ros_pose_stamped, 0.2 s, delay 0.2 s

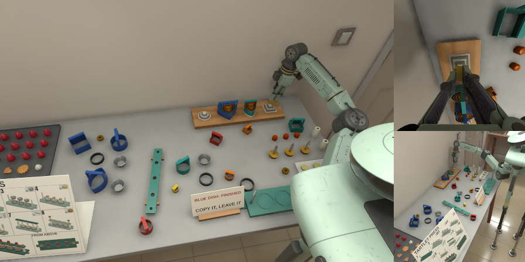R 829 -93 106, 1 15 -99, -100 10 0, 12. Base. Camera -61 455 969, 64 -12 -76, -17 -99 1
pose: {position: {x: 0.8286, y: -0.0926, z: 0.1060}, orientation: {x: -0.669, y: 0.739, z: 0.050, w: 0.055}}
gripper: {position: 0.0118}
base: {forward: 0.0000, left: 0.0000, turn_left: 0.000}

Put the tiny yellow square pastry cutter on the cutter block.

pose: {position: {x: 0.8280, y: -0.0882, z: 0.0961}, orientation: {x: -0.704, y: 0.706, z: 0.053, w: 0.053}}
gripper: {position: 0.0097}
base: {forward: 0.0000, left: 0.0002, turn_left: 0.000}
